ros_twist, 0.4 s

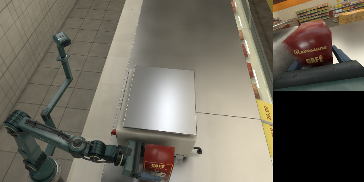R 581 -79 79, 96 2 -26, 2 -100 0, 88. Camera 548 -428 857, -9 65 -75, 99 13 0

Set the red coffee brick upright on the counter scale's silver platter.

twist: {linear: {x: 0.002, y: 0.001, z: -0.001}, angular: {x: 0.00, y: 0.00, z: 0.00}}
gripper: {position: 0.048}
